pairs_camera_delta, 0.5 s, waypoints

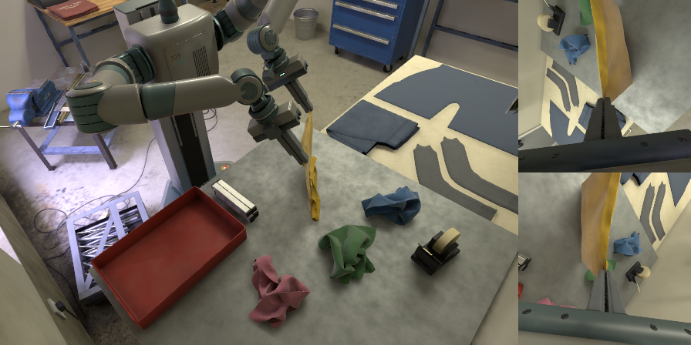R 118 -38 898, 58 62 53, 80 -29 -52, 3. L 157 -209 1057, 57 62 54, -81 30 51, 2. Base. Camera 887, -5 -68 -73

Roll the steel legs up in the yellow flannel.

R: position x=-12 y=-35 z=-59 rotation rx=-2.1 ry=+17.5 rz=+4.4 grip=+3 | L: position x=+47 y=-26 z=-72 rotation rx=-2.1 ry=+17.6 rz=+4.3 grip=+3 | base forward=+0 left=+0 turn_left=+0.1
